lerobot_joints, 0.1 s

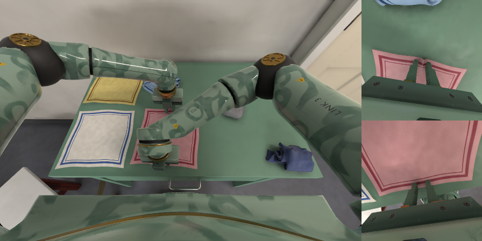R joints 89 -4 -113 110 -134 87 96, 274 62 795, -1 1 -100, -5 -100 -1, 21. L joints 95 13 -114 83 110 -75 -92, 500 48 794, 0 -1 -100, -6 -100 1, 20. Torso joints 285. Base. Head 0 60. Camera 154 0 1303, 50 0 -87, 0 -100 0
{"right_j1.pos": 88.6, "right_j2.pos": -4.0, "right_j3.pos": -112.6, "right_j4.pos": 109.6, "right_j5.pos": -133.5, "right_j6.pos": 87.0, "right_j7.pos": 95.9, "right_grip.pos": 19, "left_j1.pos": 95.0, "left_j2.pos": 13.1, "left_j3.pos": -114.1, "left_j4.pos": 82.6, "left_j5.pos": 110.2, "left_j6.pos": -75.4, "left_j7.pos": -91.9, "left_grip.pos": 19, "t1.pos": 284.6, "forward.pos": 0.0, "left.pos": 0.0, "turn_left.pos": 0.0, "pan.pos": 0.1, "tilt.pos": 60.0}

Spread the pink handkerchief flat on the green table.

{"right_j1.pos": 88.6, "right_j2.pos": -4.0, "right_j3.pos": -112.6, "right_j4.pos": 109.4, "right_j5.pos": -133.5, "right_j6.pos": 87.0, "right_j7.pos": 95.7, "right_grip.pos": 19, "left_j1.pos": 94.6, "left_j2.pos": 13.0, "left_j3.pos": -114.0, "left_j4.pos": 82.0, "left_j5.pos": 110.6, "left_j6.pos": -75.5, "left_j7.pos": -92.5, "left_grip.pos": 18, "t1.pos": 284.4, "forward.pos": 0.0, "left.pos": 0.1, "turn_left.pos": 0.0, "pan.pos": 0.1, "tilt.pos": 60.0}
